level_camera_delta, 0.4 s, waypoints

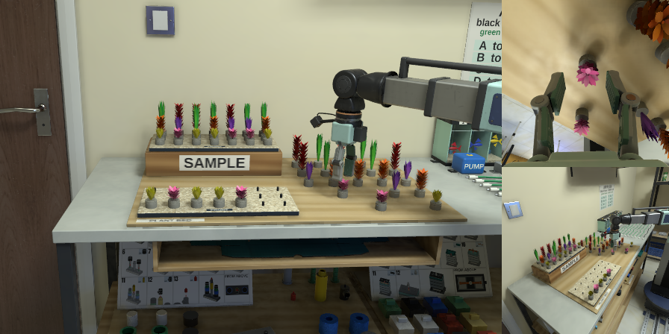R 248 371 1201, 0 100 0, 62 0 78, 49. Base. Camera 445, 1 29 96, 100 -3 0

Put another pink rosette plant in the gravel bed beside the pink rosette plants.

R503544501500500499500 B500500500
